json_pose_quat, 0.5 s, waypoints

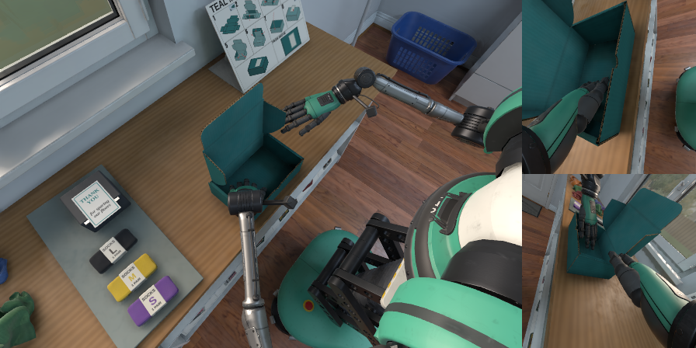R 454 -184 854, 14 21 -97, 49 83 25, 29, tips 56 104 74, 26 143 97, 1 153 103, -18 145 98, -40 123 85. L 418 127 795, -17 22 -96, -64 72 27, 31, tips 55 -104 74, 27 -142 99, 4 -157 97, -18 -145 97, -40 -123 85. Base. Camera 248 317 1545, 27 -37 -89, -77 -64 3
{"right": {"position": [0.454, -0.184, 0.854], "rotation": [0.038, 0.263, 0.956, 0.122], "gripper": 0.029, "thumb": [0.056, 0.104, 0.074], "index": [0.026, 0.143, 0.097], "middle": [0.001, 0.153, 0.103], "ring": [-0.018, 0.145, 0.098], "little": [-0.040, 0.123, 0.085]}, "left": {"position": [0.418, 0.127, 0.795], "rotation": [0.039, 0.353, -0.925, -0.133], "gripper": 0.031, "thumb": [0.055, -0.104, 0.074], "index": [0.027, -0.142, 0.099], "middle": [0.004, -0.157, 0.097], "ring": [-0.018, -0.145, 0.097], "little": [-0.040, -0.123, 0.085]}, "base": [0.000, 0.000, 0.000]}

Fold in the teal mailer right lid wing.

{"right": {"position": [0.439, -0.103, 0.866], "rotation": [0.051, 0.390, 0.912, 0.118], "gripper": 0.030, "thumb": [0.056, 0.104, 0.075], "index": [0.027, 0.143, 0.097], "middle": [0.006, 0.154, 0.101], "ring": [-0.018, 0.145, 0.097], "little": [-0.040, 0.122, 0.086]}, "left": {"position": [0.411, 0.134, 0.776], "rotation": [0.073, 0.349, -0.915, -0.191], "gripper": 0.016, "index": [0.027, -0.144, 0.097], "middle": [0.006, -0.126, 0.123], "ring": [-0.017, -0.145, 0.098]}}
